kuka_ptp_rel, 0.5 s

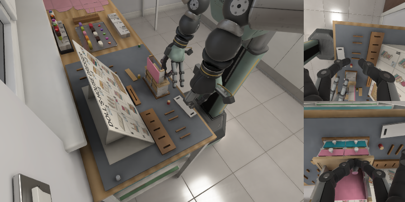R joints 111 2 -113 122 -68 -12 114, 425 22 915, 34 3 -94, -7 100 0, 0, tips 0 -8 145, 23 98 133, 0 6 147, -23 97 134. L joints 128 50 -122 120 -77 19 -24, 458 269 1010, 0 0 -100, 100 1 0, 16, tips 0 17 145, 23 -102 129, 0 -16 147, -23 -103 129. Torso joints 718. Base. Camera 761 483 1471, -30 -50 -81, -89 46 5

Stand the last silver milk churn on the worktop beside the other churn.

R: PTP_REL {A1 -0.07, A2 0.54, A3 -0.17, A4 -0.98, A5 0.30, A6 0.24, A7 -1.50}
R: SET_thumb({thumb_x 0.0, thumb_y 1.4, thumb_z -0.3})
R: SET_index({index_x 0.0, index_y -6.9, index_z 4.3})
R: SET_ring({ring_x 0.0, ring_y -6.9, ring_z 4.7})
L: GRIP(15.6)
